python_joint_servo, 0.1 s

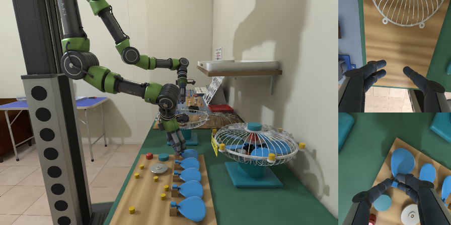R joints 15 -3 79 29 -87 43, 443 -268 49, 27 -10 -96, 35 -91 20, 9, tips 0 -14 146, 12 11 147, -12 12 147. L joints 13 20 65 37 -101 69, 557 266 143, 0 0 -100, -18 -98 1, 36, tips 0 27 146, 12 -26 146, -12 -26 147. Torso joints 831. Base. Camera 335 -1019 407, 10 96 -25, 99 -11 -3
right.servo_j([0.270, -0.061, 1.387, 0.510, -1.511, 0.754])
right.gripper.move(0.009)
right.move_thumb(0.000, -0.014, 0.146)
right.move_index(0.012, 0.011, 0.147)
right.move_middle(-0.012, 0.012, 0.147)
left.servo_j([0.232, 0.349, 1.137, 0.648, -1.764, 1.199])
left.gripper.move(0.036)
left.move_thumb(0.000, 0.027, 0.146)
left.move_index(0.012, -0.026, 0.146)
left.move_middle(-0.012, -0.026, 0.147)
torso.move(0.831)
base.move(0.000, 0.000, 0.000)

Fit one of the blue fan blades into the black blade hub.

right.servo_j([0.270, -0.061, 1.386, 0.509, -1.511, 0.754])
right.gripper.move(0.005)
right.move_thumb(0.000, -0.015, 0.146)
right.move_index(0.012, 0.006, 0.147)
right.move_middle(-0.012, 0.008, 0.147)
left.gripper.move(0.035)
left.move_index(0.012, -0.025, 0.146)
left.move_middle(-0.012, -0.025, 0.147)
